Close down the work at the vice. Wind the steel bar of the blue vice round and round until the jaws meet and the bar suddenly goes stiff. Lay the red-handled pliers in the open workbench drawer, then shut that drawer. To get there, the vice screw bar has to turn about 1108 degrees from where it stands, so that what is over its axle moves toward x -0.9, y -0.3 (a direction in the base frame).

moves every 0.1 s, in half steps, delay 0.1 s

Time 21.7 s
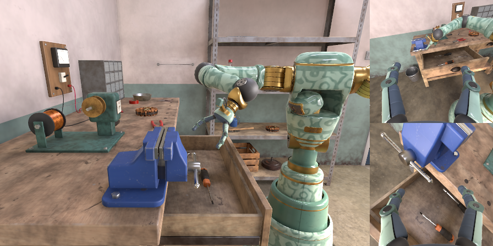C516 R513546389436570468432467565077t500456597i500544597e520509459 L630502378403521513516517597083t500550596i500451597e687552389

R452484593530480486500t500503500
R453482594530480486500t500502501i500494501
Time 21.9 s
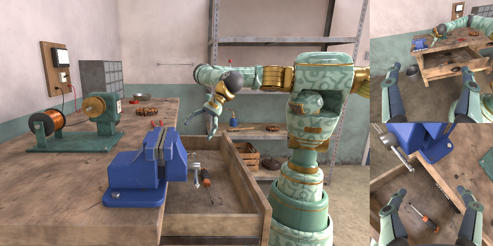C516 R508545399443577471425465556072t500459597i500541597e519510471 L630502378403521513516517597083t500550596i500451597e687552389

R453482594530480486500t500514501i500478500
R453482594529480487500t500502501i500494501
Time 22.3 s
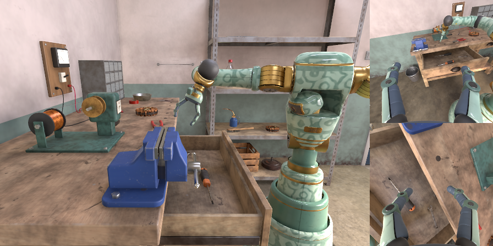C516 R497541420456588482414464536053t500465598i500529598e521514489 L630502378403521513516517597083t500550596i500451597e687552389

R455486593530480486500
R456490594530480486500e514518528
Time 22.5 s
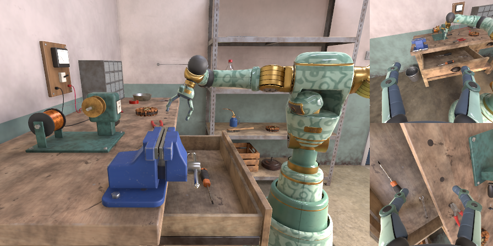C516 R492540431462592490410465526066t500460597i500537597e523515494 L630502378403521513516517597083t500550596i500451597e687552389

R459496592529480487500e509518519
R462500586526482487500
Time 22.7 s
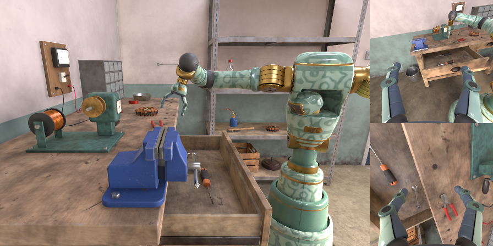C516 R487539441468595497406468515068t500460597i500539597e524517497 L630502378403521513516517597083t500550596i500451597e687552389

R465506583526484487500i500501500
R467512582526482487500
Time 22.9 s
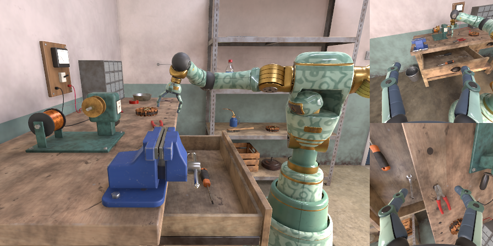C516 R483540451473596504404473506068t500460597i500539597e525519500 L630502378403521513516517597083t500550596i500451597e687552389

R468516581525482488500
R470520579526484490500
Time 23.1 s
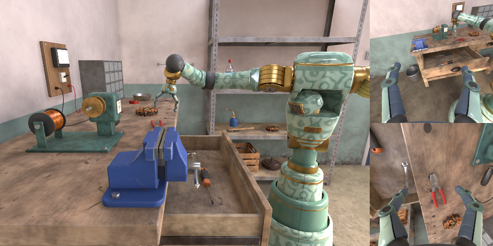C516 R479542460477597512403478497069t500460597i500539597e526519502 L630502378403521513516517597083t500550596i500451597e687552389

R473522577525484488500e504492510
R476524574525484488500e504482513
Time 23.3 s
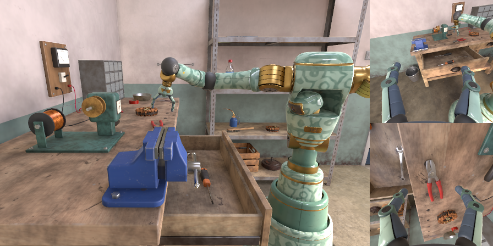C516 R476544469481596520402482489069t500460597i500540597e527519503 L630502378403521513516517597083t500550596i500451597e687552389

R480520561519488491500e504488507
R485514543513490493500e500494503
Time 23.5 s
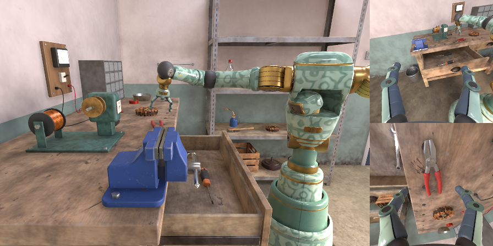C516 R473547477484595528402488482069t500460597i500540597e528518505 L630502378403521513516517597083t500550596i500451597e687552389

R492506524509494498500e500494500
R500500508
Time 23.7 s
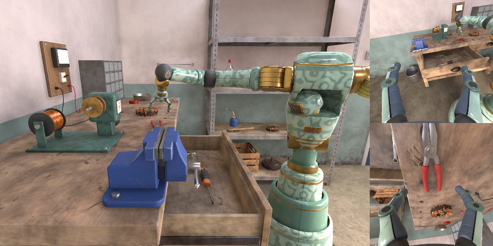C516 R472549481485594531403491479069t500460597i500540597e528517505 L630502378403521513516517597083t500550596i500451597e687552389

hold
hold
hold
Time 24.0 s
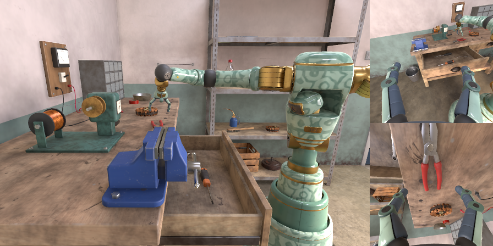C516 R472549481485594532403491479069t500460597i500540597e528517505 L630502378403521513516517597083t500550596i500451597e687552389

hold
R503498500
R504498499
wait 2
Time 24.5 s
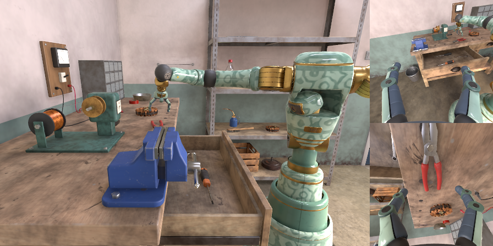C516 R472549481485594532403491479069t500460597i500540597e528517505 L630502378403521513516517597083t500550596i500451597e687552389

R500516508
R495534515
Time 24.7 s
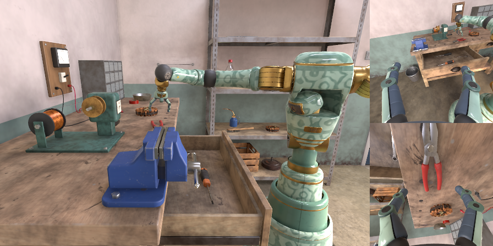C516 R472549481485594532403491479069t500460597i500540597e528517505 L630502378403521513516517597083t500550596i500451597e687552389

R491546519
R491550519
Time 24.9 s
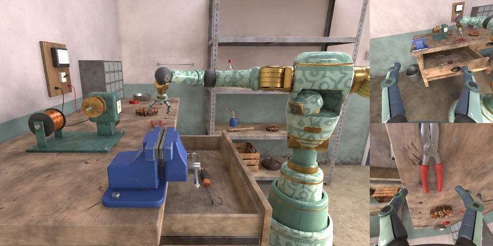C516 R471553482485594532403491479069t500460597i500540597e529517506 L630502378403521513516517597083t500550596i500451597e687552389

R495544515
R497536511t500503500i500497500
